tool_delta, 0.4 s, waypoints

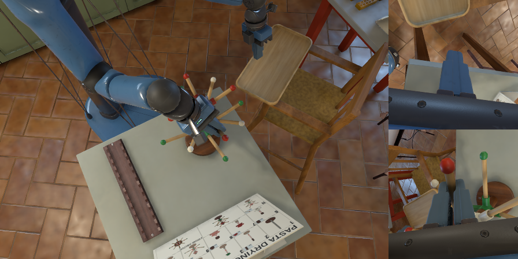R 45 761 310, 58 82 -3, -69 46 -56, 10. L 201 881 642, 19 95 -23, 58 -30 -76, 0. Base. Camera 1859, -3 93 38, 100 3 0

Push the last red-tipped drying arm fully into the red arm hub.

R482500500500500500495 L500500500 B500500500
